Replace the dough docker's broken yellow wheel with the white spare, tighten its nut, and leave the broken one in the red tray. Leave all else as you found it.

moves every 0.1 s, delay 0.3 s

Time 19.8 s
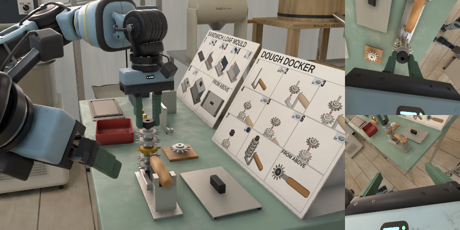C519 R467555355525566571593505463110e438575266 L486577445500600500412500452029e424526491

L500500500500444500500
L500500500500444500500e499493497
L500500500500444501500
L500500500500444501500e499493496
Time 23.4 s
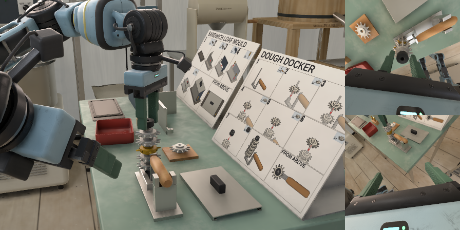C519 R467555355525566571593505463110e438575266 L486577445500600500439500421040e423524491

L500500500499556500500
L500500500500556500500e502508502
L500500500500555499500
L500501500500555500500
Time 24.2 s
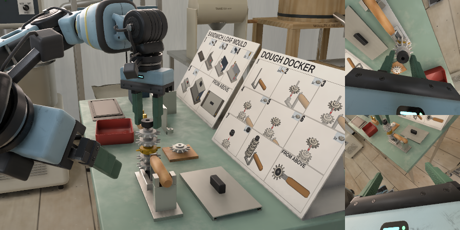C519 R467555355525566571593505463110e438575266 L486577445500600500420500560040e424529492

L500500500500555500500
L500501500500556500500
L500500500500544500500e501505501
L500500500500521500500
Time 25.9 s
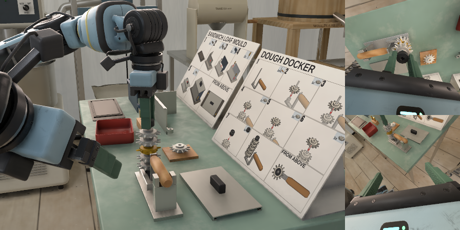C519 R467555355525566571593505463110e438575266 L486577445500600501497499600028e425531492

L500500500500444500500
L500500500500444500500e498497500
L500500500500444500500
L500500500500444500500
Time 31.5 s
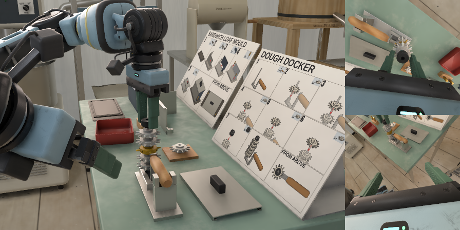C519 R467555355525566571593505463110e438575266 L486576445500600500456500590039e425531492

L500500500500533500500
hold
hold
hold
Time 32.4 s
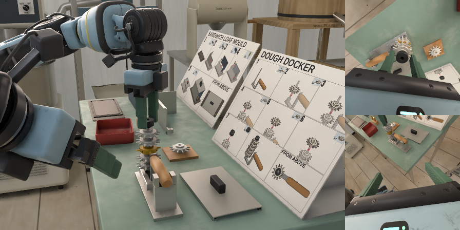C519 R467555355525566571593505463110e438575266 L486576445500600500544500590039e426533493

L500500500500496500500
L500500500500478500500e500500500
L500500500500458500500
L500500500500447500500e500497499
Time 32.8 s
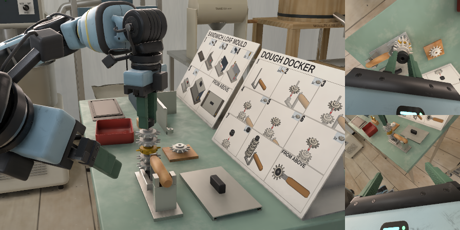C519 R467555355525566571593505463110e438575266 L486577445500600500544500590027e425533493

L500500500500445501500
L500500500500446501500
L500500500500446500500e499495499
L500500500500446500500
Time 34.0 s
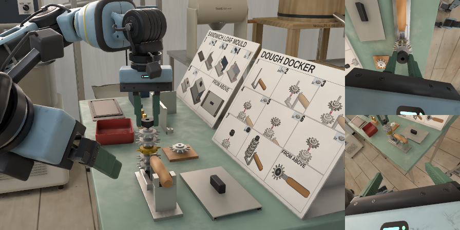C519 R467555355525566571593505463110e438575266 L486576445501600500401501487027e424527492

L500500500500445500500
L500500500499446501500e499493497
L500500500499446501500
L500500499500445500500e498494498
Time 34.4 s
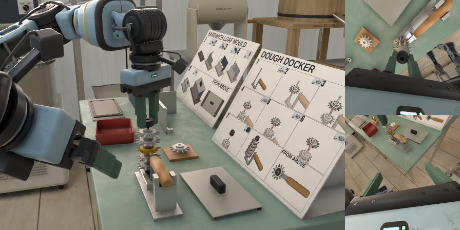C519 R468555355525566571593505463110e438575266 L486576445501600501441501419027e423525491

L499500499500445500500
L500500499499446500500
L500500500499447501500e498493497
L500500500499454501500
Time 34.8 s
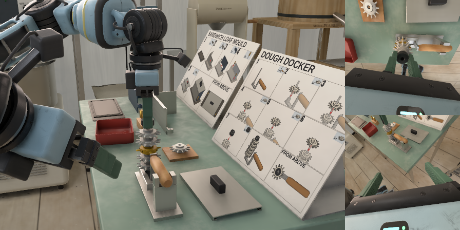C519 R467555355525566571593505463110e438575266 L486576445500600501519501402027e422521489

L500500500500464500500
L500500500501475500500
L500500500500485500500
L500497500500493500500
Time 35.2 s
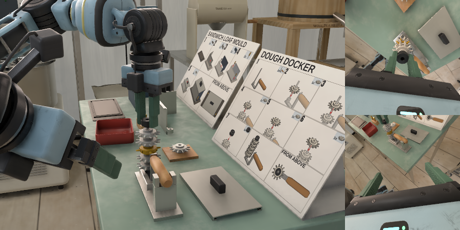C519 R467555355525566571593505463110e438575266 L486576445500600500581500442027e421518488

L500495500
L500493500
L500494500
L500496500
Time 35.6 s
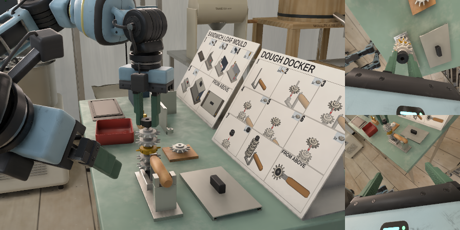C519 R468555355525566571593505463110e438575266 L486575445500600500594500465027e421516487

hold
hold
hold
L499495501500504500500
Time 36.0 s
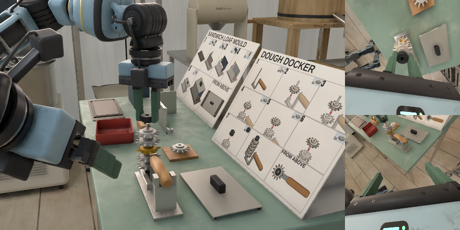C519 R467555355525566571593505463110e438575266 L486573445500600500594500465027e420515487

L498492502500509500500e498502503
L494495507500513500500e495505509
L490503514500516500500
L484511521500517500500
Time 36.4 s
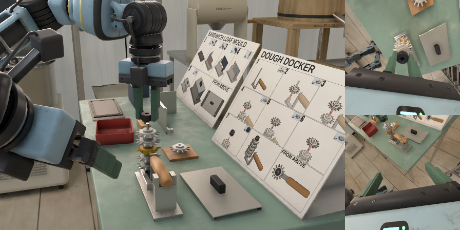C519 R468555355525566571593505463110e438575266 L485571446500600500591500459027e420515487

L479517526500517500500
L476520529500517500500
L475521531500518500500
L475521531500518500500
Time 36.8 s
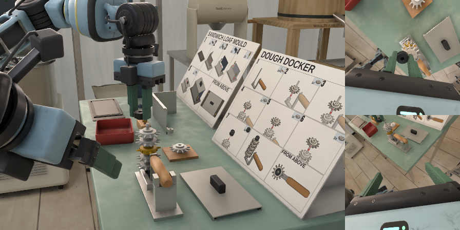C519 R468555355525566571593505463110e438575266 L480575452500600500580500440027e416518493

L476521531500518501500
L476521530500518501500e472529523
L476523530500518500500
L478530528500516500500
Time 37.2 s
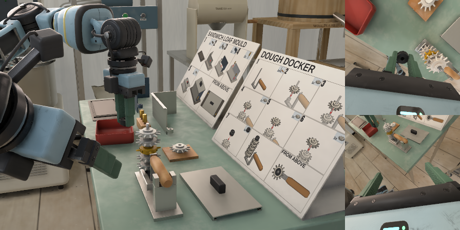C519 R467555355525566571593505463110e438575266 L470584466500600500562500421027e405526505

L481536523500513500500
L488538514500508500500
L495534506500504500500
L499526502
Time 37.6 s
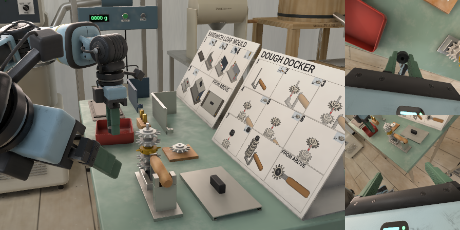C519 R467555355525566571593505463110e438575266 L460595479500600500540500408027e393539514

L500518500
L500509500
hold
L500500500
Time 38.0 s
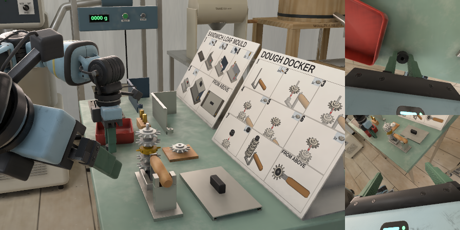C519 R468555355525566571593505463110e438575266 L458609481500600500534500406027e389545516

hold
L500500500500500500519
hold
hold
hold
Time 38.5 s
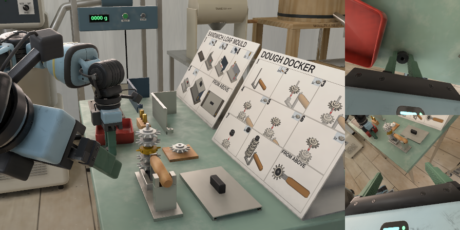C519 R467555355525566571593505463110e438575266 L458610481500600500534500406027e389545516

L500499500
L500491500
L501481500
L503469496500502499500
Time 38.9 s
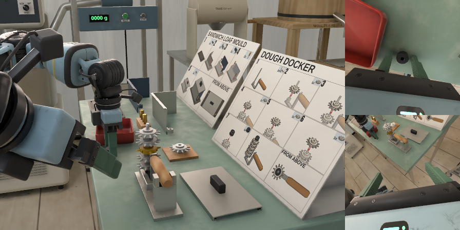C519 R467555355525566571593505463110e438575266 L458610481500600500534500406046e389545516

L507461491500505497505
L513463484500510495500
L519469478500514493504e512485494
L522476474499515491500
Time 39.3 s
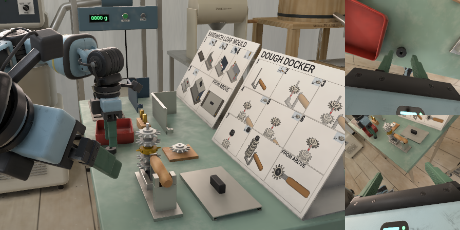C519 R467555355525566571593505463110e438575266 L459600480501600500532499405046e389544516

L522480473499515491504
L522481473499516491500
L522481472499516490504
L522482473499516490500
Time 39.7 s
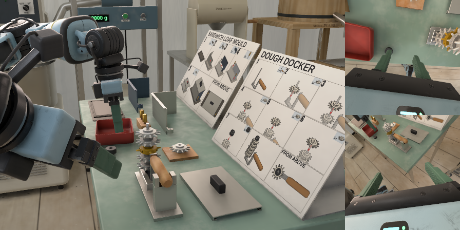C519 R468555355525566571593505463110e438575266 L467587470512599498513496401059e394537513

L522482473499516491504
L522481473499515491500
L521482473499515491500
L518486477499516490500
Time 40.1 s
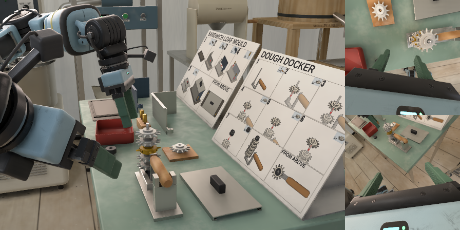C519 R467555355525566571593505463110e438575266 L476579458525597492488495401067e400531509

L514492482499515490500e506503498
L509498489499514491500
L505502494499512493503
L502502498500507496500
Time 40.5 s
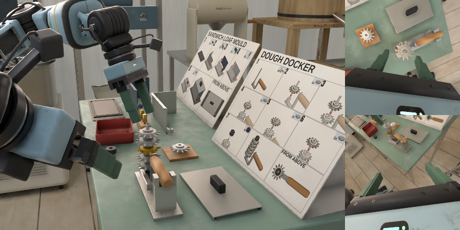C519 R467555355525566571593505463110e438575266 L485572447536592483462498408067e405527505

hold
hold
L500500500
hold
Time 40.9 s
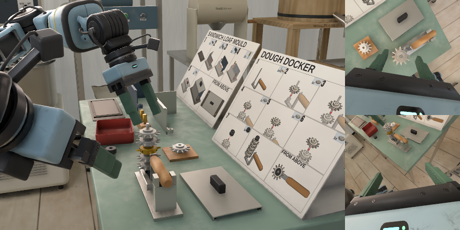C519 R467555355525566571593505463110e438575266 L486572445540589478451500413070e405529506

hold
L500505500
L500512500500501500500
L501518500
L501519500499501500500
L500517500
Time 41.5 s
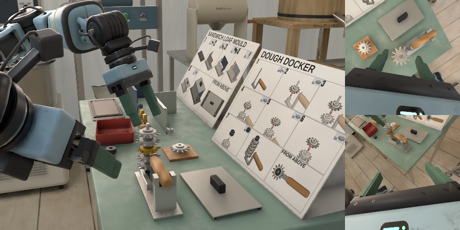C519 R467555355525566571593505463110e438575266 L486574445540589478451500413070e405529506

L499513501
L500506500
L500502500
hold
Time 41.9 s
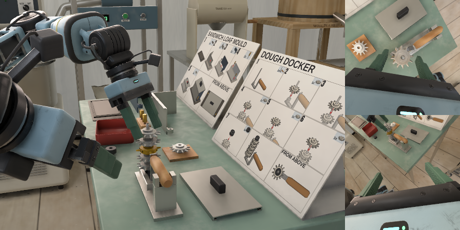C519 R467555355525566571593505463110e438575266 L486582445539589477450500413070e405532507

L500500500500500500460
L500500500500500500460
L500500500500500500460
L500500500500500500490
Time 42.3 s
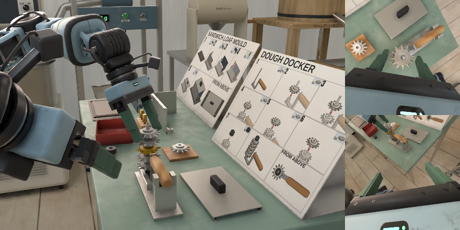C519 R467555355525566571593505463110e438575266 L486582445539589477450500413060e405532507

L500499500500500500490
L500494500500500500490
L500489500
L500483500
L500480500
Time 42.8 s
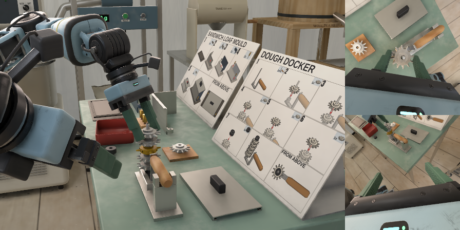C519 R467555355525566571593505463110e438575266 L486582445539589477450500413056e405532507

L500483500e500497499
L500488500e501499499
L501493500
hold
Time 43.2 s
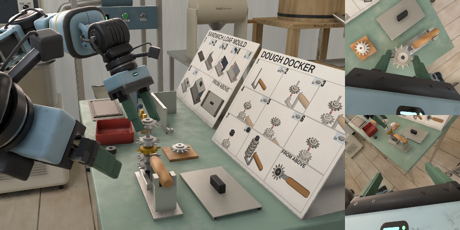C519 R467555355525566571593505463110e438575266 L486575445540589477450500413056e405530506

hold
hold
L499498508500496500500
L497497518500492500500
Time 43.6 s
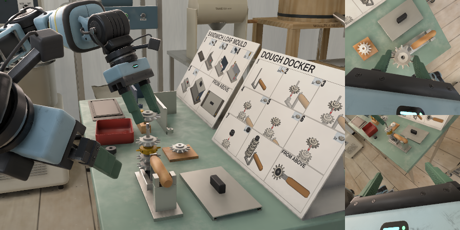C519 R467555355525566571593505463110e438575266 L487572445539589477450500413056e405529506

L495503531501491500500
L494511541501490500500
L493517547500490500500
L493521549500490500500
